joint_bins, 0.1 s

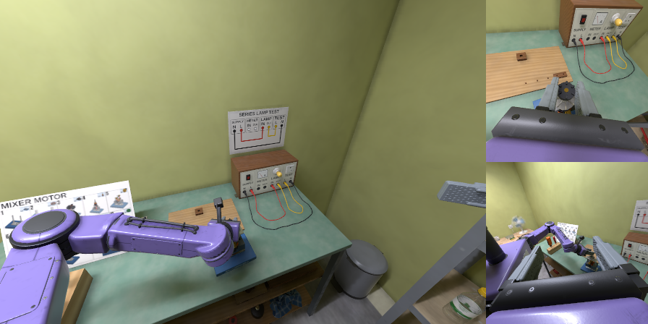R joints 141 102 82 128 146 69 -58, 321 -212 1365, 20 98 -7, 98 -20 1, 94. L joints 97 51 74 129 2 95 67, 540 159 1021, 82 9 -57, 11 -99 0, 33. Torso joints 773. Base. Camera 138 19 1514, 85 19 -50, 22 -98 0

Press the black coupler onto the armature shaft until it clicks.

128 128 128 128 128 128 128 255 128 128 128 128 128 128 128 62 128 128 128 128
